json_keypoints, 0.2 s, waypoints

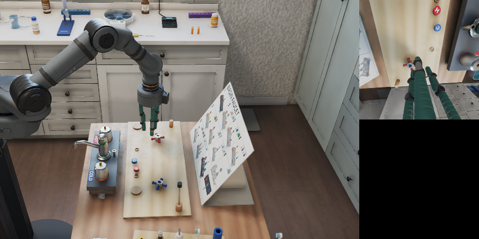R 549 89 95, -1 0 -100, -73 -68 1, 38. Base. Camera 532 -1168 1093, 9 79 -60, 100 -8 4
{"arm": {"points": [550.1, 89.6, 215.4, 569.7, 108.7, 95.1, 527.4, 69.4, 95.8]}, "base": [0.0, 0.0, 0.000]}

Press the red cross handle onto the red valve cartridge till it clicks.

{"arm": {"points": [582.0, 110.4, 188.0, 601.3, 131.4, 67.9, 562.4, 88.6, 68.1]}, "base": [-0.5, 0.0, 0.000]}
